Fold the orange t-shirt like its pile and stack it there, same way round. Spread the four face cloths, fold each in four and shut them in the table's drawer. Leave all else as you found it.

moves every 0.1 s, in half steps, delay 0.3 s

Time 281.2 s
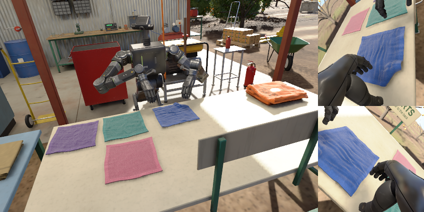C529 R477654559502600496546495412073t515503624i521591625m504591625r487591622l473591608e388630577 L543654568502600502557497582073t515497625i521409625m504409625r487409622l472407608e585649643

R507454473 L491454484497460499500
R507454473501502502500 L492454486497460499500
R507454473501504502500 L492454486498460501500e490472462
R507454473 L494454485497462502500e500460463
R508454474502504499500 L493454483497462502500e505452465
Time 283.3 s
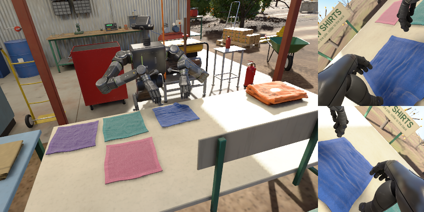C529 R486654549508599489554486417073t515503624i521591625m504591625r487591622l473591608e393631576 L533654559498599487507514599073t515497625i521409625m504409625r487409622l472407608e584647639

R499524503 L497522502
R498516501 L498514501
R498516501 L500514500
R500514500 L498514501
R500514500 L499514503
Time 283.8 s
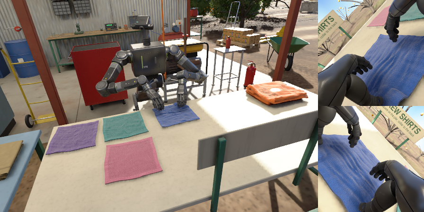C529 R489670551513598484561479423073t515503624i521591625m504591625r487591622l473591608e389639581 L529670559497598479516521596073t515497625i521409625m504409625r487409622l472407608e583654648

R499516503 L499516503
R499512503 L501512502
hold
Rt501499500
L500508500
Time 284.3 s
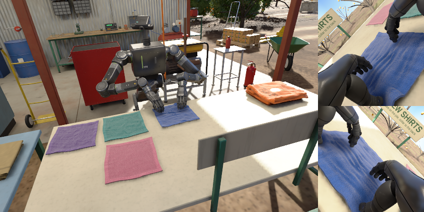C529 R489673551513598484561479423072t514503624i521591625m504591625r487591622l473591608e389641582 L528673559497598479516521596073t515497625i521409625m504409625r487409622l472407608e583655650

hold
Rt502498500 L501508502t500502500
L506508503
L513508506
L519508510
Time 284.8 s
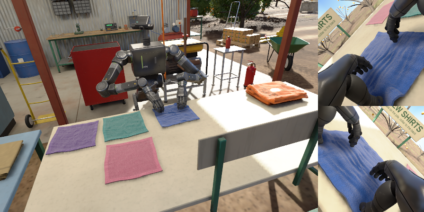C529 R489673551513598484561480423072t514504624i521591625m504591625r487591622l473591608e389641582 L528673559497598480516520597072t515496625i521409625m504409625r487409622l472407608e583655649

Rt502497500 L522508510
L524508509t497504499
L522508510t497505499
L522508510
L522508510t496506499
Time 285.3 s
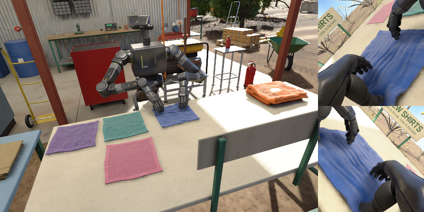C529 R489673551513598484561479423072t515504624i521591625m504591625r487591622l473591608e389641582 L532673560497598480516521597070t517494625i521409625m504409625r487409622l472407608e585653652

L522508510t496507499
L524508509t494508499
L524506509
Rt497497500 L525506511t492509500
Rt496496500 L525508511t491509499
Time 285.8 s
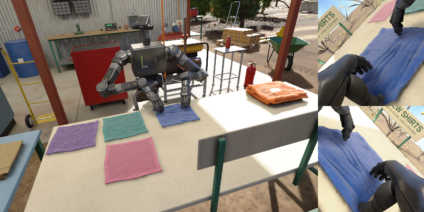C529 R489673551513598484561479423072t518504624i521591625m504591625r487591622l473591608e389641582 L536673562496598480516521597070t519494624i521409625m504409625r487409622l472407608e588651656

Rt494496500 L525508511t489510499
Rt492495500 Lt488511498
Rt490494499 Lt487512498
Lt498501500
Rt495496499 Lt501498500
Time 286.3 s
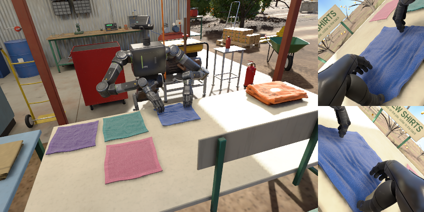C529 R490673551513598484560479423072t518504625i521591625m504591625r487591622l473591608e390641582 L541674565497598480515521597076t512501624i521409625m504409625r487409622l472407608e591649660

Lt502497501
Rt497498500 Lt503496501
R497502499t500503500i500496500m500496500r501496500l500499501 L499498498t504494501i500504500m500504500r500504500l500503501
R497492499t502504500 L496490498t505494501
R499482498r500497500 L493480495t504494500l500503501
R500474500t502501500i500498500m500500501r500498500l500498500 L492472493t502495500
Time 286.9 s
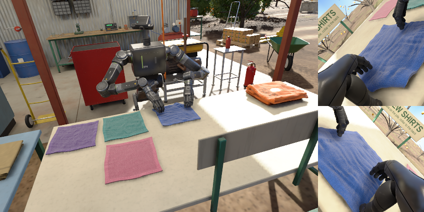C529 R490673551513598484561480423074t513501624i521591625m504591625r487591622l473591608e390641582 L541674565497598480516520597078t511502624i521409625m504409625r487409622l472408608e591649661

R503466494501502502500t501505500i500495500m500498500r500493500l500493500 L496466489503498501500t501494500i500504500m500502500
R507456473506508506500t500502500i500500501m500499500r500500499l500496500 L504456475509488499500t500499500i500501500m500501500
R511446452511514507500t500502500r500502500l500502500 L512446461513480499500t500499500
R512444445515516510500m500501500r500504500 L515444454518476499500i500498500
R512444445517516509500l500503500e551454461 L518444455520476498500
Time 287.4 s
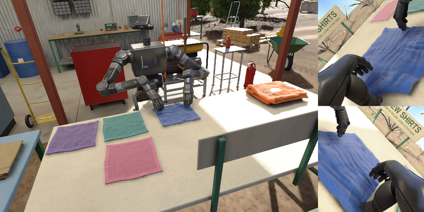C529 R490668550512598484560481422064t515506624i521584625m504586625r488584622l473585609e390639581 L540668563497598481515519597063t515493624i521415625m504414625r488413622l472411609e591649657

R513442446515516510500e553450465 L517444458520476498500
R509450456512514509500 L512450465515480498500
R506466474507508505500 L507468480
L501490495503496501500
hold
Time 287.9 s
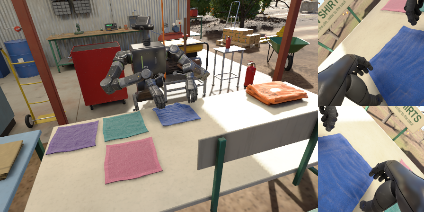C529 R493655537502600496550496413065t515507624i521587626m504587625r488587622l473589609e402629572 L545655552500600496495504600064t515493624i521414625m504414625r488413622l472411609e586644638

hold
hold
hold
R498500501
R498500501
hold
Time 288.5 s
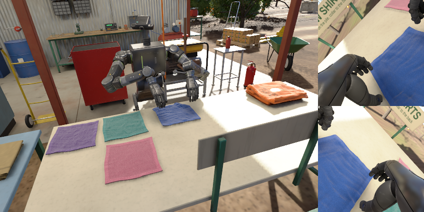C529 R493653535501600498548498412065t515507624i521587626m504587625r488587622l473589609e406626570 L545653550500600498492502600064t515493624i521414625m504414625r488413622l472411609e584641633

hold
R498524501500502500500 L500522500
R500550500 L501548497500502500500
R500566500500502500500 L501566497
R502564499 L500564496499502498500
R500564500500502500500 L501564497e499518519
R500560500 L501560497500502500500
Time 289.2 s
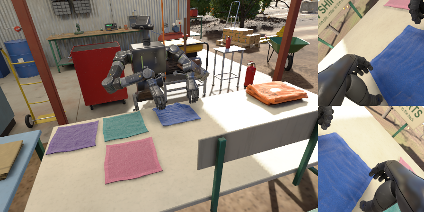C529 R493658535501600499547498412065t515507624i521587626m504587625r488587622l473589609e405629571 L546658550500600499492501600064t515493624i521414625m504414625r488413622l472411609e584643635

R501546502 L500546500
R499530503 L498530501
R498520501 L498518501
R498516501 L498514501
R498510501 L498510501
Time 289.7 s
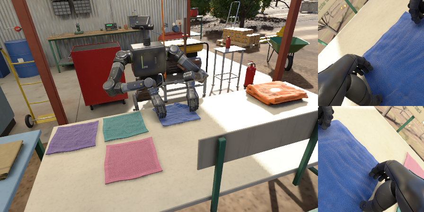C529 R494674534500600499546499411065t515507624i521587626m504587625r488587622l473589609e405637575 L546674549500600499494501600064t515493624i521414625m504414625r488413622l472411609e583648639

Ri500500499
hold
hold
Lm500499501
Rt500506500i500494500m500495500r500495500l500496500 Lt500494500i500505500m500505500r500505500l500505500
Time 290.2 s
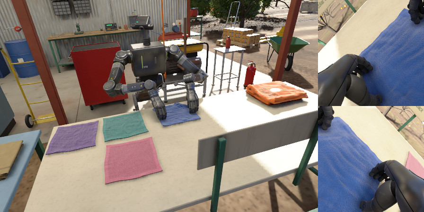C529 R494676534501600499546498411065t515507624i521587625m504587625r488587622l473589609e405637575 L546676549500600498494502600064t515493624i521414625m504414625r488413622l472411609e583649640

hold
Ri500494500m500495500r500495500l500496500 Li500505500m500505500r500505500l500504500
Rt500506500i500494500m500495500r500495500l500496500 Lt500494500i500505500m500505500r500505500l500504500
Rm500495500r500495500l500496500 Li500505500m500505500r500505500l500505500
Rt500505500i500495500m500495500r500495500l500496500 Lt500495500i500505500m500505500r500505500
Rt501505500i500495500m500495500r500495500l500497500 Lt501495500i500505500m500504500r500505500l500504500
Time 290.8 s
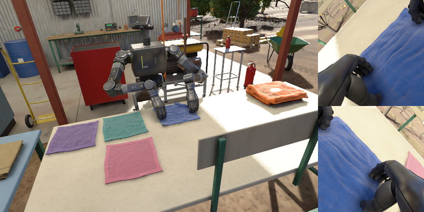C529 R494676534501600499546499411058t515509624i521582625m504583625r488583622l473584609e405637575 L546676549500600498494502600058t515490624i521418625m504418625r488417622l473416609e583649640

Rt501506500m500495500r500495500l500496500 Li500505500m500504500r500505500l500505500
Ri500496500m500495500r500495500 Lt501495500i500505500m500504500r500506500
Rt500506500i500496500m500496500r500495500l500496500 Lt500495500i500505500m500504500r500506500l500505500
Ri500496500m500496500r500495500l500496500 Lt500495500i500505500m500504500r500506500l500505500
Rt500505500i500496500m500496500r500495500 Lt500495501i500505500m500504501r500506500l500505500
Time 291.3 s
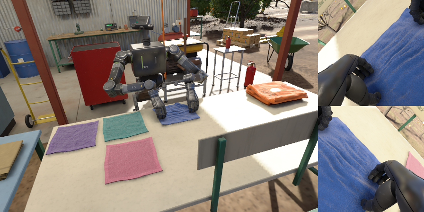C529 R494676534501600499546498411047t515513624i521575625m504575625r488574622l473578609e405637575 L546676549500600498494502600047t515486624i521424625m504425625r488426622l473424609e583649640

Rt500506500i500496500m500496500r500495500l500496500 Lt501495501i500506500m500504501r500506500l500505500
Ri500496500m500496500r500495500l500496500 Lt501495500i500506500m500504500r500506500l500505500
Rt501506500i500496500m500496500r500495500l500496500 Lt501493500i500506500m500506500r500506500l500505500
R498506501t501506500i500496500m500496500r500495500l500495500 Lt501493500i500506500m500506500r500506500l500505500
Ri500496500m500496500r500495500l500495500 Lt500493500i500507500r500506500l500505500
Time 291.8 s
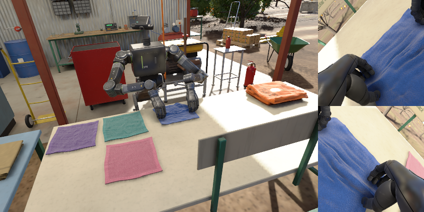C529 R494676534501600499546498411037t514517624i521569625m504569625r488566622l473572609e405637575 L546675549500600498494502600037t514482625i521431626m504431626r488435622l472431609e583649640

Rt501506500i499495500m500496500r500495500l500495500 Lt500493500i500507500m500505500r500506500l500505500
Rt500506500i499495500m500496500r500495500l500494500 Lt500492500i499507500m500505500r500506500l500505500
Rt500506500i500495500m500496500r500495500l500494500 Lt500492499i499508499m500505499r500506499l500505500
Rt500506500i500494500m500496500r500495500l500494500 Lt501492500i500508499m500505500r500506499l500506500
Rt501506500i500494500m500496500r500495500l500494500 Lt501493500i500508499m500505500r500506500l500506500
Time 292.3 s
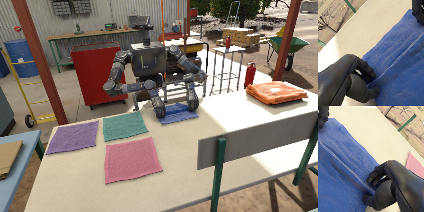C529 R494675534501600499546498411028t515521624i521565625m504564625r488560622l472565610e405637575 L546675549500600498494502600023t515476625i522438626m504437625r488444622l472438609e583649640

Rt501506500i500494500m500496500r500495500l500494500 Lt501494500i500507499m500504500l500506500
Rt501507500i500493499m499496500r500494500l500494500 Lt500492500i500507499m500505500l500506500
Rt500506500i500493499m499496500l500494500 Lt500493499i500507498m500506500
Rt500507500i499493499m500495500l500495500 Lt500496499
Rt500507499i499494499m500495500 Li499503499m500506499
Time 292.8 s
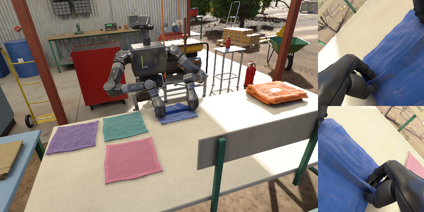C529 R494675534501600498547498411014t515529625i522557626m504558625r488551622l472555610e405637575 L546675549500600498494502600006t515467625i522447626m504444626r487453622l472448610e583649640

Rt500508499i499494498m500495500 Lt501486496i498506498m500503498
Rt500503499i500494498m500495500 Lt503469488i497515494m500507496
Ri500498499m500494499 Lt505455477i497523488m501511493
Rt501513496i499494498m501497498 Lt507452473i498525487m501512493
Rt503530489i498485494m501493496
